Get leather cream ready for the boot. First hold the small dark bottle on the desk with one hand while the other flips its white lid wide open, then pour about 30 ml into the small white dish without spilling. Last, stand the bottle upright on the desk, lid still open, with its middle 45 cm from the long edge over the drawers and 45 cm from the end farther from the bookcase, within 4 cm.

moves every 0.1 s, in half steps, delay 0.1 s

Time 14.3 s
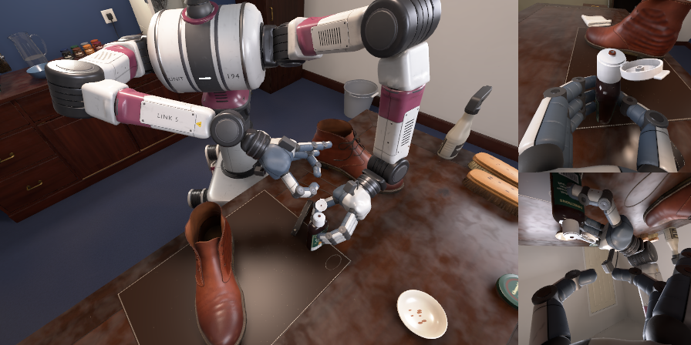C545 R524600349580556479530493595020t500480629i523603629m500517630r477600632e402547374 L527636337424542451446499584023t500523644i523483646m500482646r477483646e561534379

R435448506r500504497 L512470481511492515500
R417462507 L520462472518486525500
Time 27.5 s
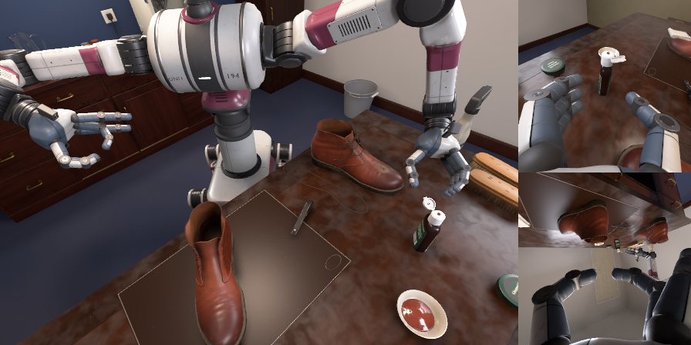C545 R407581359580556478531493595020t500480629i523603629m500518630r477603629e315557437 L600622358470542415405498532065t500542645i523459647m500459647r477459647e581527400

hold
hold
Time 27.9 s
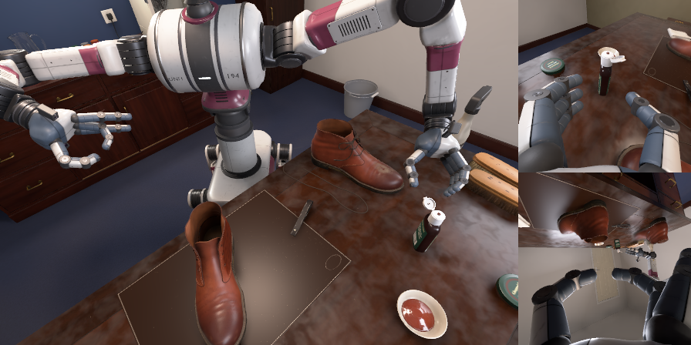C545 R407581360580556478531493595020t500480629i523603629m500518630r477603629e315557437 L599622358470542415405498532065t500542645i523459647m500459647r477459647e581527400

hold
hold
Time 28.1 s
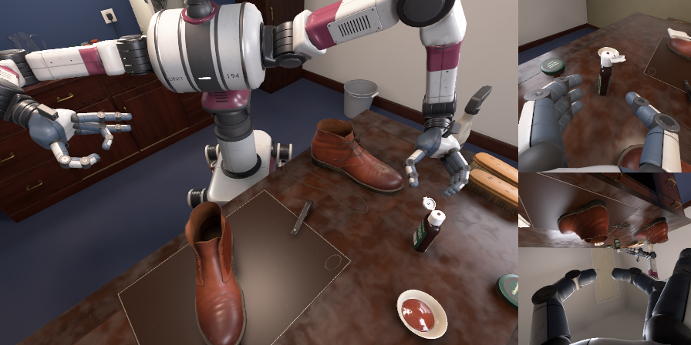C545 R407581360580556478531493595020t500480629i523603629m500518630r477603629e315557437 L599623358470542415405498532065t500542645i523459647m500459647r477459647e581527400

hold
hold
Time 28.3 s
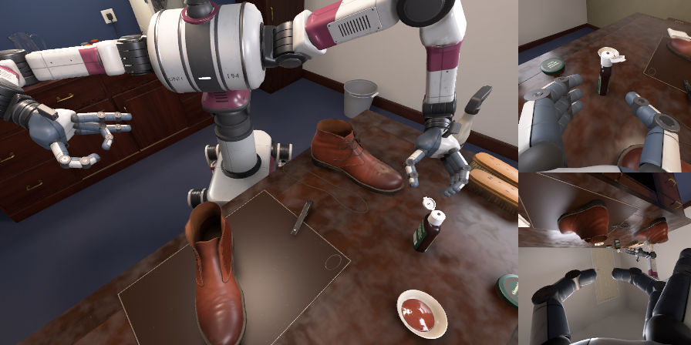C545 R407581360580556478531493595020t500480629i523603629m500518630r477603629e315557437 L599623358470542415405498532065t500542645i523459647m500459647r477459647e581527400

hold
hold
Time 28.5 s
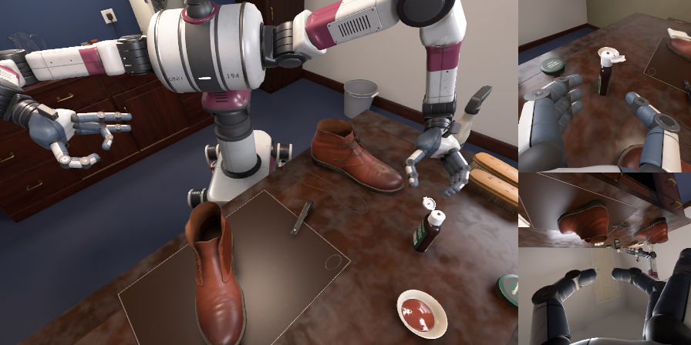C545 R407581359580556478531493595020t500480629i523603629m500518630r477603629e315557437 L599623358470542415405498532065t500542645i523459647m500459647r477459647e581527400

hold
hold
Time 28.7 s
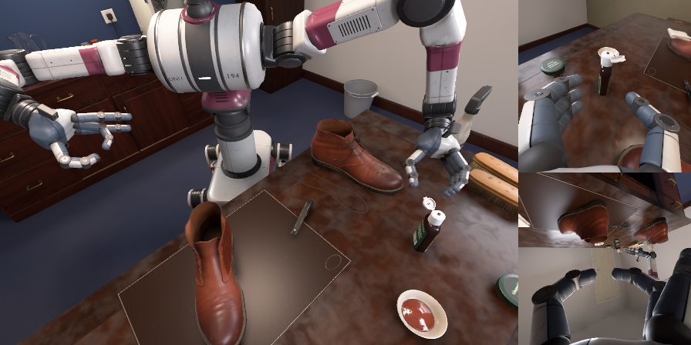C545 R407581360580556478531493595020t500480629i523603629m500518630r477603629e315557437 L599623358470542415405498532065t500542645i523459647m500459647r477459647e581527400

hold
hold
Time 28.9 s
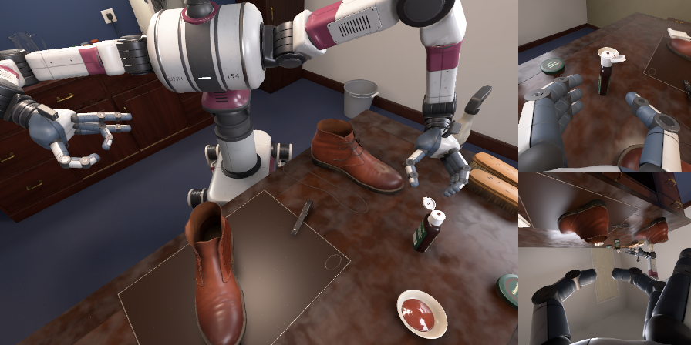C545 R407581360580556478531493595020t500480629i523603629m500518630r477603629e315557437 L599623358470542415405498532065t500542645i523459647m500459647r477459647e581527400

done
